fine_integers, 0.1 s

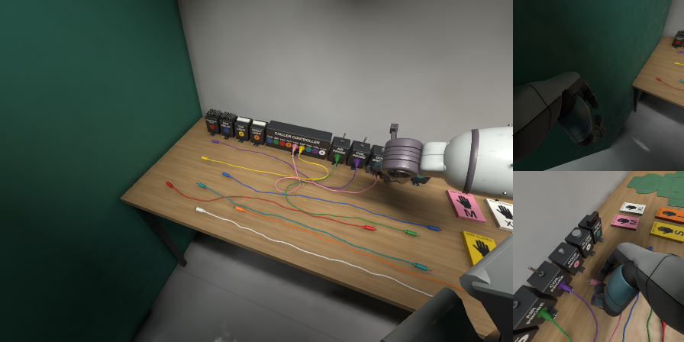R 432 -653 98, 60 -7 -80, -52 -79 -32, 0, tips 26 43 133, 27 71 136, 9 56 78. L 538 417 440, -14 -17 -98, -97 -19 17, 6, tips 24 -39 133, 26 -78 135, 9 -54 93. Base. Head -27 47. Camera 180 -36 655, 61 -31 -73, -45 -89 0
43200,-65333,9777,-26960,9435,-9305,0,2561,4349,13312,2740,7110,13579,883,5614,7806,53769,41709,44003,22658,-18460,-39,622,2402,-3924,13337,2620,-7767,13530,867,-5405,9260,0,0,0,-4705,8209

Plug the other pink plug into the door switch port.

41522,-68363,6247,-26283,11322,-8853,0,2680,4897,13076,2823,6583,13317,886,5617,7797,53807,41714,43983,22663,-18462,-55,639,2420,-3889,13357,2588,-7700,13566,867,-5406,9272,7,-3,0,-4696,8206
